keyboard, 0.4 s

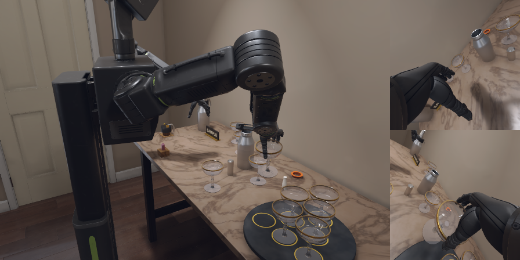R 245 419 919, 10 97 21, 45 -23 86, 81, tips 5 -9 103, 20 90 102, 3 90 103, -13 85 102, -24 97 79. L 12 443 1379, 0 100 0, -97 0 -24, 81, tips 13 10 103, 18 -89 104, 3 -90 105, -11 -90 102, -24 -88 86. Base. Camera 675, -1 35 94, 100 2 0

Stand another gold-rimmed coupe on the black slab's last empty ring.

R> a13 f5 s61 k5 e7 j3 x9
